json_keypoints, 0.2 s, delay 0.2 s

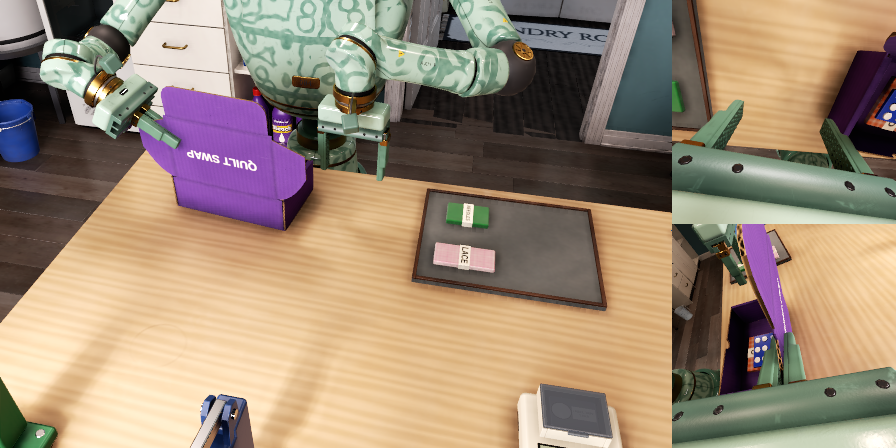R 483 -147 1033, 9 86 -51, 99 -14 -6, 2. L 430 150 982, 0 0 -100, -14 -99 0, 91. Base. Camera 1326 295 1588, -76 -15 -63, -20 98 1
{"right": {"points": [471.7, -250.1, 1093.8, 471.9, -145.6, 1033.7, 494.0, -148.8, 1032.3]}, "left": {"points": [429.5, 150.2, 1102.1, 422.4, 95.4, 982.0, 437.4, 205.2, 982.2]}, "base": [0.0, 0.0, 0.000]}

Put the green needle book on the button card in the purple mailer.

{"right": {"points": [472.0, -249.8, 1093.6, 473.0, -145.6, 1033.2, 492.9, -148.5, 1031.9]}, "left": {"points": [420.8, 241.2, 1092.4, 416.4, 187.7, 972.0, 425.8, 296.5, 972.8]}, "base": [0.2, 0.0, 0.000]}
